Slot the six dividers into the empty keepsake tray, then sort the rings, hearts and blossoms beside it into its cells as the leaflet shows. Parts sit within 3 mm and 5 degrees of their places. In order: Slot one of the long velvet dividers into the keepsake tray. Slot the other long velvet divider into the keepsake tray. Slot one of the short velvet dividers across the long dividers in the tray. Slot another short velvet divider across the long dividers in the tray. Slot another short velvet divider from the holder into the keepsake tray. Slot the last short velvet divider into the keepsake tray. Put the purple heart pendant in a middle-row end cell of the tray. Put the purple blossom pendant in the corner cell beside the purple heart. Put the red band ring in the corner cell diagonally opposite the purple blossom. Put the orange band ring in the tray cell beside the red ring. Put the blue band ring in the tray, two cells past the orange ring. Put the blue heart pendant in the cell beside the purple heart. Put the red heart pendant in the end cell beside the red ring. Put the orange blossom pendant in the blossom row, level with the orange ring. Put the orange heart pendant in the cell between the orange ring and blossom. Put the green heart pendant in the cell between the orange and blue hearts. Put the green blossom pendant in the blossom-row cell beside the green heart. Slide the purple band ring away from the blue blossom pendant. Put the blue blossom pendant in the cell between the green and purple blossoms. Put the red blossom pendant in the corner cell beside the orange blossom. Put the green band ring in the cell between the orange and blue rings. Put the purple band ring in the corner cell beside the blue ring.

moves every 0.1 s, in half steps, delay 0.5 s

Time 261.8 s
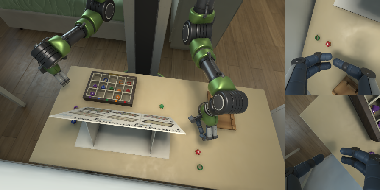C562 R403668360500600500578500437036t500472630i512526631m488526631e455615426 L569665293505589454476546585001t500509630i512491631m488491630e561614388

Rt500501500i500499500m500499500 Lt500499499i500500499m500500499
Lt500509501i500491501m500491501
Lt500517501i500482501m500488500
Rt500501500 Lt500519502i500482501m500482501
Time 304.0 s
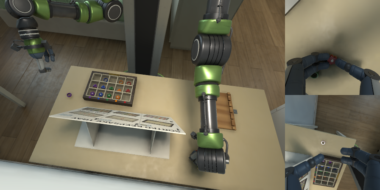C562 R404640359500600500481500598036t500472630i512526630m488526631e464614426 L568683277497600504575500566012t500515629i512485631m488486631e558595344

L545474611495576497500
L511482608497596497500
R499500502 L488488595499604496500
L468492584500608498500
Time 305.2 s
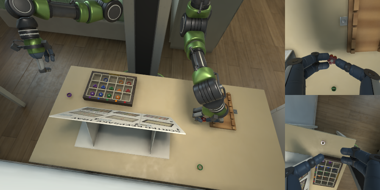C562 R403640359500600500481500598036t500472630i512526630m488526631e464614426 L574669312500600501593500464012t500515629i512485631m488486631e559616404

L362502551503570503500t500497499m500504498
L346504536505548503500
L340504528507530504500
L336504520509520502500
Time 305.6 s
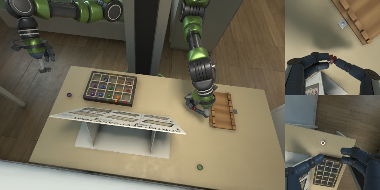C562 R404640359500600500481500598036t500472630i512526630m488526631e464614426 L564668325500600501552500415012t500515629i512485631m488486631e561613425

L336504518509516502500
L336504518509516502500
L338504518507514503500
L348506517507514503500
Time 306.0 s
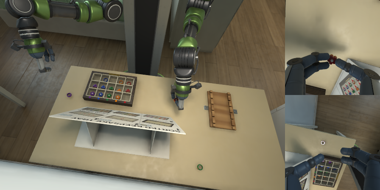C562 R403640360500600500481500598036t500472630i512526630m488526631e464614426 L542668334501600502508501400012t500515629i512485631m488486631e570610431

L364512516507512503500
L402520513506508501500
L438526508504504501500
L470520505502502501500
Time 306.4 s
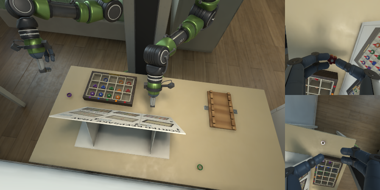C562 R404640359500600500481500598036t500472630i512526630m488526631e464614426 L513669338501600506495506400012t500515629i512485631m488486631e571614416

hold
L498502500
hold
hold
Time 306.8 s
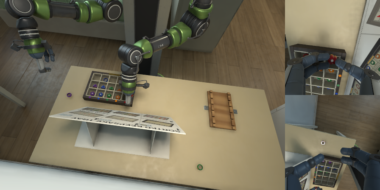C562 R403640359500600500481500598036t500472630i512526630m488526631e464614426 L489671341502600509487509401012t500515629i512485631m488486631e560616403

hold
hold
hold
L500502502
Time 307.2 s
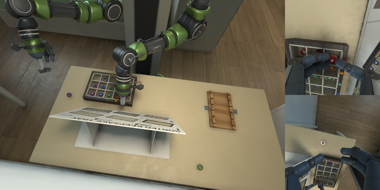C562 R403640359500600500481500598036t500472630i512526630m488526631e464614426 L485673341502599510486510402012t500515629i512485631m488486631e558616402

L499506502498498500500
L496508501
L498510500
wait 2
L500500502
hold
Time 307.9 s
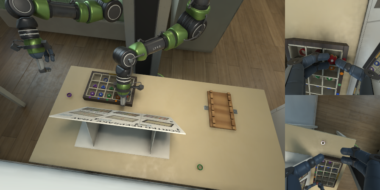C562 R403640359500600500481500598036t500472630i512526630m488526631e464614426 L485674341501599510486510401012t500515629i512485631m488486631e558616402

hold
Lt500499500i500502499m500502499
Lt500501500i500501500m500501500
Lt500502500i500498500m500498500
Lt500503500i500497500m500497500
Lt500504500i500495500m500495500
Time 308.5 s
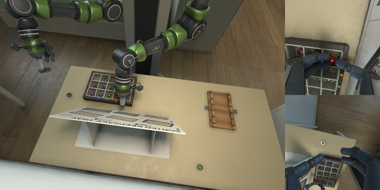C562 R403640359500600500481500598036t500472630i512526630m488526631e464614426 L485676341501600509487509401012t500515629i512485631m488486631e558616401

Lt500509500i500492500m500491500
Lt500513501i500491500m500490500
Lt500513501
Lt500512502
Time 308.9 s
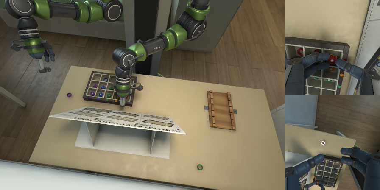C562 R403640359500600500481500598036t500472630i512526630m488526631e464614426 L485676341501600509487509401013t500516629i512485631m488486631e558616402

Lt500510502
L504492499502498500500t500508502
L508470500502494500500
L524452498500476500500
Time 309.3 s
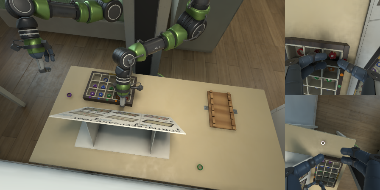C562 R403640359500600500481500598036t500472630i512526630m488526631e464614426 L485675341501600509487509401026t500521628i512478631m488478631e558616402

L548444495498448500500t500496500
L574454491498422499500t500494500
L590470489498404499500t500494500
L596484490498396499500
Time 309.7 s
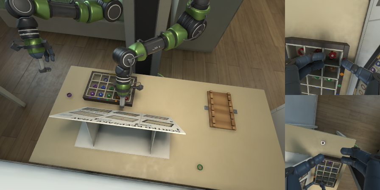C562 R403640359500600500481500598036t500472630i512526630m488526631e464614426 L485675341501600509487509401040t500530629i512474631m488474631e558616402

L600492489497394497500
L600496487497394497500
L600498487499392494500
L598500489496392501500
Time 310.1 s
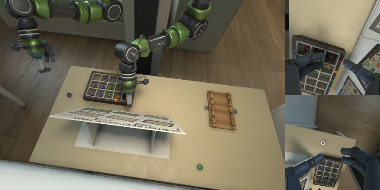C562 R403640359500600500481500598036t500472630i512526630m488526631e464614426 L492666340498600509513509401040t500531630i512474631m488474631e560616403

L598500489488394509500
L597500492479398517500
L595500492474400521500
L595500494474400522500
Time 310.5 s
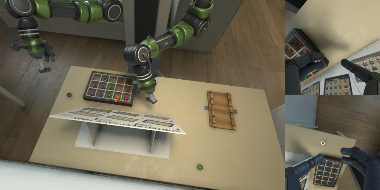C562 R403640359500600500481500598036t500472630i512526630m488526631e464614426 L509664337494600505570508429037t500528630i512474631m488474631e562615406

L595498492476400522500
L592498491480400521500
L590498489483400523500
L587500486485400522500
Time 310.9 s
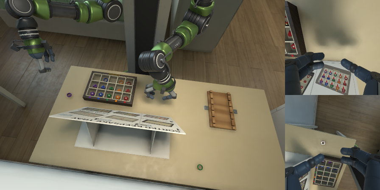C562 R403640359500600500481500598036t500472630i512526630m488526631e464614426 L525664335489599493598510485037t500528630i512474631m488474631e565615410

L581500479485402524500
L573500468488402526500
L562500459488404527500
L551500445490406529500
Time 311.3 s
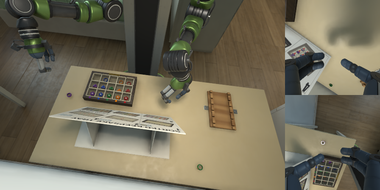C562 R404640359500600500481500598036t500472630i512526630m488526631e464614426 L542664332486595471587526542037t500528630i512474631m488474631e567614421

L540500435493408532500
L529500421498410535500
L518500411502412536500
L510498403509412537500
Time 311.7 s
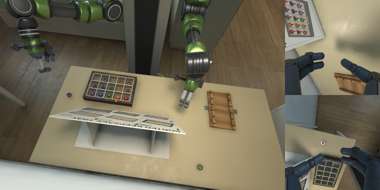C562 R403640359500600500481500598036t500472630i512526630m488526631e464614426 L557664328494590456542542580037t500528630i512474631m488474631e562613424

L507498400517410535500
L504498396525408529500
L504498394532406523500
L502498395536404522500
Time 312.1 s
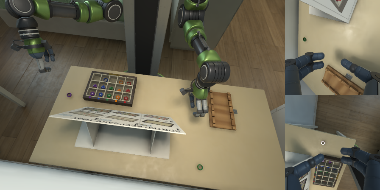C562 R403640359500600500481500598036t500472630i512526630m488526631e464614426 L564664319503587451491549587037t500528630i512474631m488474631e558615414

L504498394535402525500
L506500396529402526500
L506506396523402527500
L506524402516406523500
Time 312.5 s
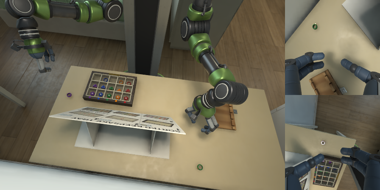C562 R404640359500600500481500598036t500472630i512526630m488526631e464614426 L566664299509593464431532565037t500528630i512474631m488474631e561615393

L504548413506414515500
L503564436499436506500
L502564465496462501500
L501548487
